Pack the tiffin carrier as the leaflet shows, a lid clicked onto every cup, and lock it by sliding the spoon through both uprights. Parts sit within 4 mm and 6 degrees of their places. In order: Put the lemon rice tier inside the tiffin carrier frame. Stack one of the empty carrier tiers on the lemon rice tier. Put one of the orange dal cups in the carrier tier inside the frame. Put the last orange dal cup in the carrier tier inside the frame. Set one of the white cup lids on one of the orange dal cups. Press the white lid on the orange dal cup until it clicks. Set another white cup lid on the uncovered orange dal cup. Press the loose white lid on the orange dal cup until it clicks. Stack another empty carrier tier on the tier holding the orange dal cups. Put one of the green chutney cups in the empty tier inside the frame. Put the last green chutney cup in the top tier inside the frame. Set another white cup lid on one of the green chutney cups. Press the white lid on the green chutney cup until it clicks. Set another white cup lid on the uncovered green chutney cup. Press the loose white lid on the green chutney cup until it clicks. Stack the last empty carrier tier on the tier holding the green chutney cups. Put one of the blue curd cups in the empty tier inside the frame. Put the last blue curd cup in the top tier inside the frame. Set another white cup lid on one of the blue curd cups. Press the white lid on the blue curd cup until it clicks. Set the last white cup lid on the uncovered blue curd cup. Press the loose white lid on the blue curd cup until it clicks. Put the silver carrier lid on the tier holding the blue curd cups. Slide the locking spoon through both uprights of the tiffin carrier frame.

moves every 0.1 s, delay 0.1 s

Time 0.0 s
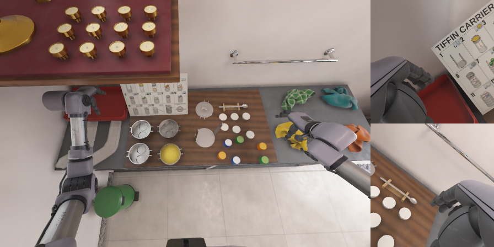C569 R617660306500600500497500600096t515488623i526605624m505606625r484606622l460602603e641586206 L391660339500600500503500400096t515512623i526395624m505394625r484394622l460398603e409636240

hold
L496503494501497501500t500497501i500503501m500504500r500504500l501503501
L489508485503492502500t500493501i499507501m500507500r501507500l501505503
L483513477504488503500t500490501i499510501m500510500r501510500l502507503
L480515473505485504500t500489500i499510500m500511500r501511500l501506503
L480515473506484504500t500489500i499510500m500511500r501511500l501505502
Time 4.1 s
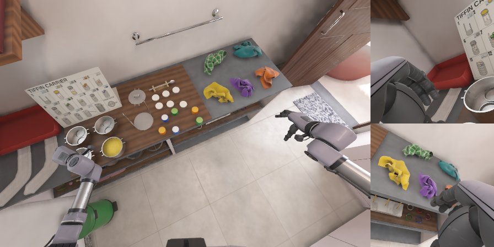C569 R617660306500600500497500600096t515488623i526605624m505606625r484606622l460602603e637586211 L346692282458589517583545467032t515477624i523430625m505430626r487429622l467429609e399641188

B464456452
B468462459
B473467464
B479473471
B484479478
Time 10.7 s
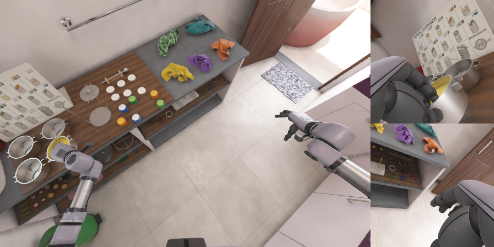C569 R617661306500600500497500600096t515488623i526605624m505606625r484606622l460602603e641587206 L350682285459589517583545467001t516460623i521441625m505448625r489446622l471450609e401640188

L534473526500499501500
L536476528500498501500
L537476528t502475489
L537477528500499501500
L537477528500499501500
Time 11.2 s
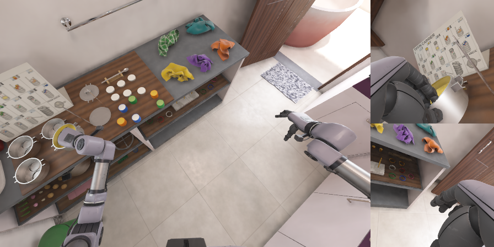C569 R617660306500600500497500600096t515488623i526605624m505606625r484606622l460602603e641587206 L369667298458589515584545469001t516460623i521441625m505448626r489446622l471450609e417649203

L537477528500499501500
L537477528500498501500
L536477528
L534477528501499501500
L526479531501499500500
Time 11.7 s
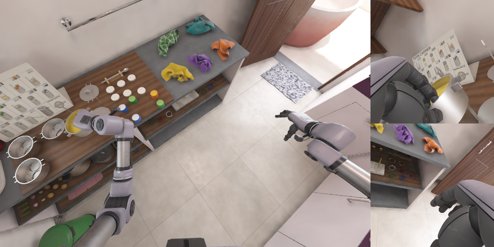C569 R617660306500600500497500600096t515488623i526605624m505606625r484606622l460602603e641587206 L389655314457589514585545472001t516460623i521442625m505448626r489446622l471450609e441651224

L515481536500499500500
L494488535500498501500
L477495530
L473499522
L478500516
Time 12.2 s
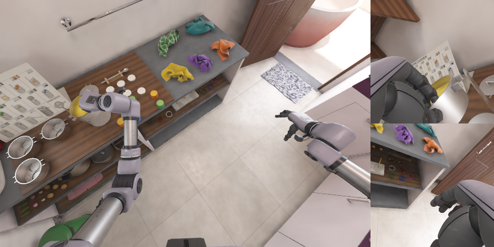C569 R617660306500600500497500600096t515488623i526605624m505606625r484606622l460602603e641587206 L392648331457590513586545474001t516461623i521442625m505448626r489446622l471450609e444644243

L489500508
L496499503
L499498500500499501500t501476489
hold
hold
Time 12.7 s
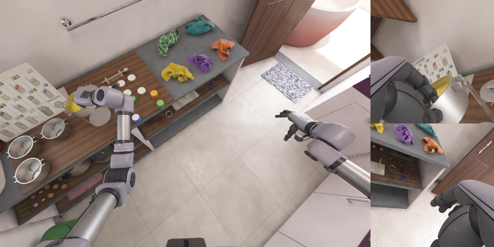C569 R617660306500600500497500600096t515488623i526605624m505606625r484606622l460602603e641587206 L386648336457590513586544475001t516461623i521442625m505448626r489446622l471450609e440642247

L500499500
hold
L497499502500501503500
L493500506501502507500
L489500509501503509500
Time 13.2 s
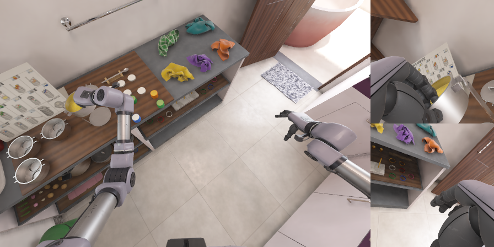C569 R617660306500600500497500600096t515488623i526605624m505606625r484606622l460602603e641587206 L386648336456589513585545474001t515461623i521442625m505448626r489446622l471450609e439642247

L487500510501504509500
L487501510501503508500
L490504508501502507500
L493506505501502505500
L497508502
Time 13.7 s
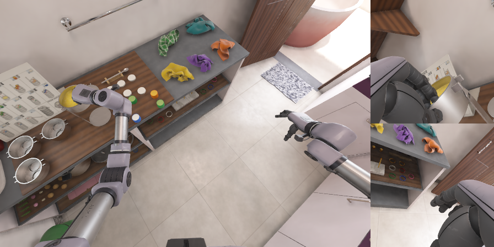C569 R617660306500600500497500600096t515488623i526605624m505606625r484606622l460602603e641587206 L379649341445582517577557471001t515461623i521442625m505448626r489445622l471450609e436641247

L499507500
L500503500i499518492m500511494
hold
hold
hold
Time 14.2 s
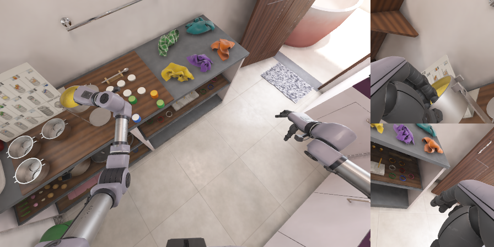C569 R617660306500600500497500600096t515488623i526605624m505606625r484606622l460602603e641587206 L378653341444581517576558470001t515461623i521442625m505448626r489446622l471450609e435642246

hold
L500498501
L500498501500500502500
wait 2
L499502500500500500500
L499506500
L499511500500499500500t501477490
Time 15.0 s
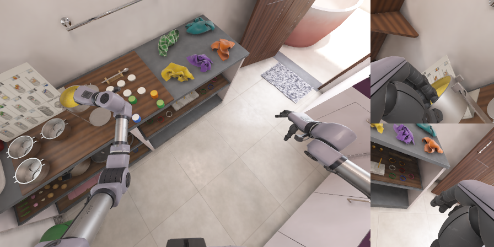C569 R617660306500600500497500600096t515488623i526605624m505606625r484606622l460602603e641587206 L378653342444581517576558470001t515461623i521442625m505448626r489446622l471450609e435642246

L500516500
L500523500
L500531500
L500536500
L501536500
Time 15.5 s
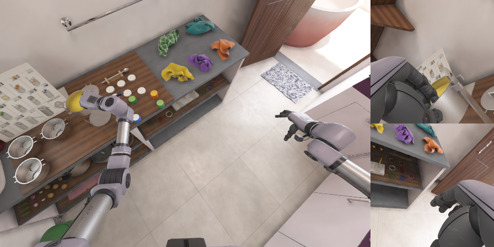C569 R617660306500600500497500600096t515488623i526605624m505606625r484606622l460602603e641587206 L378665341445582517576558471001t515461623i521442625m505448626r489445622l471450609e435642245

L501536500
L500536500
L500536500
L500536500
L500532500
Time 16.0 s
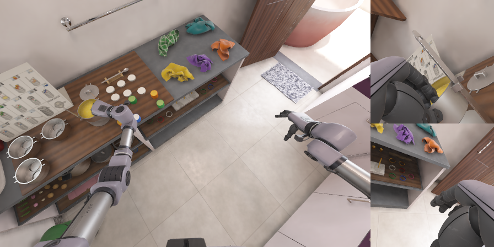C569 R617660306500600500497500600096t515488623i526605624m505606625r484606622l460602603e641587206 L378686341445582517576558471001t515461623i521442625m505448626r489446622l471450609e435640248

L500528500
L500520500
L500512500
L500505500
hold
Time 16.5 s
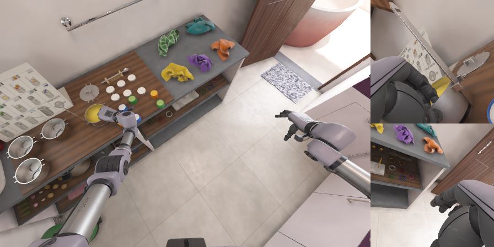C569 R617660306500600500497500600096t515488623i526605624m505606625r484606622l460602603e641587206 L378700341445582517576558471001t515461623i521442625m505448626r489446622l471450609e434634257

hold
L499500500500500500500t500482493i499514494m500508495r500504498
Lt500494498i500505498m500503498r500501499
L500500500t500501500i500499500m500499500r500499500
Ll500499500
Lt500501500r500499500l500498500
